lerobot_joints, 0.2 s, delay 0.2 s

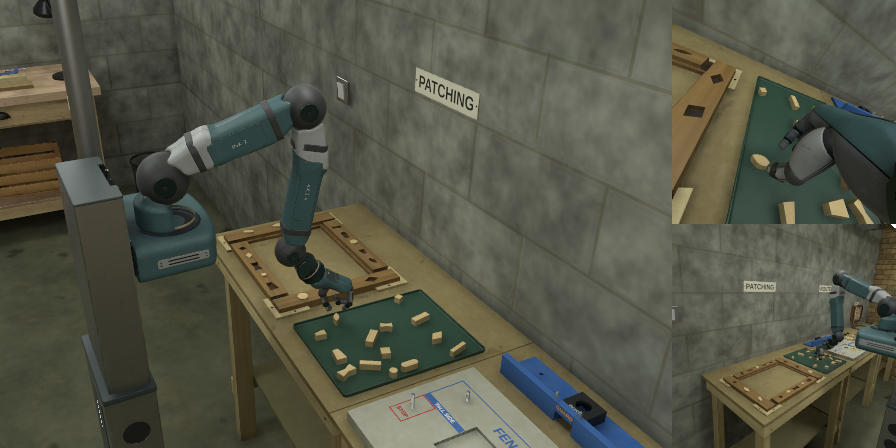R joints 12 61 132 -51 19, 455 -59 64, 10 18 -98, 89 -46 0, 14, tips 15 26 124, 15 67 125, 6 43 74. Torso joints 862. Base. Camera -255 -1377 1073, 42 78 -46, 88 -47 0
{"j1.pos": 12.1, "j2.pos": 60.8, "j3.pos": 131.8, "j4.pos": -51.4, "j5.pos": 18.9, "grip.pos": 15, "thumb_x.pos": 14.8, "thumb_y.pos": 26.2, "thumb_z.pos": 124.0, "index_x.pos": 15.0, "index_y.pos": 66.9, "index_z.pos": 124.9, "middle_x.pos": 6.4, "middle_y.pos": 43.5, "middle_z.pos": 74.0, "t1.pos": 861.8, "forward.pos": 0.0, "left.pos": 0.0, "turn_left.pos": 0.0}

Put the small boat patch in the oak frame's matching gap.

{"j1.pos": 10.3, "j2.pos": 65.0, "j3.pos": 128.4, "j4.pos": -52.2, "j5.pos": 18.6, "grip.pos": 15, "thumb_x.pos": 14.6, "thumb_y.pos": 26.0, "thumb_z.pos": 124.0, "index_x.pos": 14.8, "index_y.pos": 66.8, "index_z.pos": 124.8, "middle_x.pos": 6.3, "middle_y.pos": 43.7, "middle_z.pos": 73.9, "t1.pos": 861.7, "forward.pos": 0.0, "left.pos": 0.0, "turn_left.pos": 0.0}
